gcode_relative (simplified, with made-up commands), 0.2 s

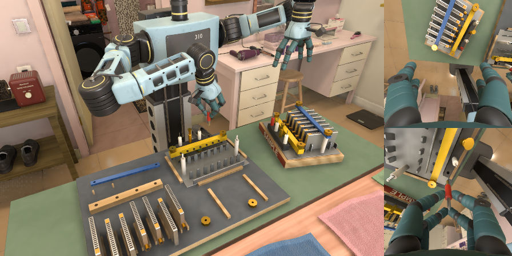R 324 -40 148, -10 27 -96, -94 -33 0, 7, tips 19 -11 130, 19 12 131, -19 5 128, -19 -6 128. L 407 247 291, 0 0 -100, 0 -100 0, 112, tips 19 66 131, 19 -66 131, -19 -66 131, -19 66 131. Base. Camera 964 -510 607, -71 43 -56, 53 85 -3

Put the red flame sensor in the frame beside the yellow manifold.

T1 G91 G1 X0.0 Y-0.3 Z-18.6 A-0.1 B-0.1 C0.0 S0.0
T2 G91 G1 X-0.1 Y-1.0 Z0.2
